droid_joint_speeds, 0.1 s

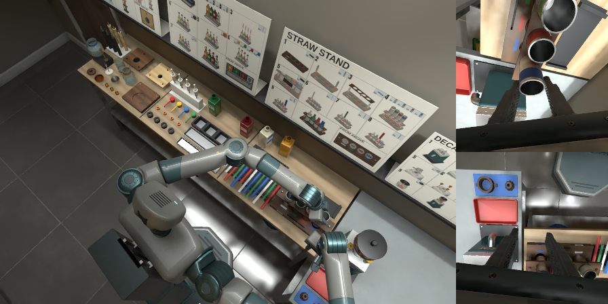R joints 131 78 -116 126 -75 97 -132, 423 -431 256, 0 0 -100, 0 100 0, 55. L joints 90 -19 -91 63 -103 63 -151, 615 -367 159, 27 -39 -88, 83 56 1, 47. Torso joints 664. Base. Camera 72 -335 1488, 30 34 -89, 73 -69 -2

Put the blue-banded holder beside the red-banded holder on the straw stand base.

[0.00, 0.00, 0.00, 0.00, 0.00, 0.00, 0.00, 0.57, -0.09, -0.01, -0.03, -0.06, 0.02, -0.07, -0.20, 0.71, 0.000, 0.000, 0.000, 0.00]
